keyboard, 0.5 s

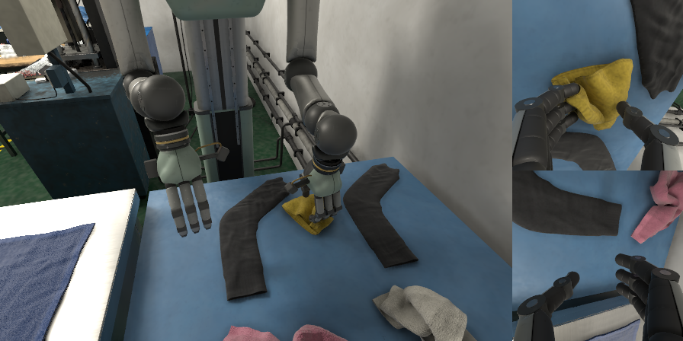R -134 397 353, 14 93 -35, 33 -37 -87, 50, tips 0 -35 145, 23 32 146, 0 33 147, -23 33 146. L 138 487 477, -3 98 20, -40 -19 90, 52, tips 0 36 145, 23 -34 147, 0 -34 147, -23 -34 147. Base. Camera 1378, -1 62 78, 100 2 0

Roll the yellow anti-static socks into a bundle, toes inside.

L> a1 w3 k1
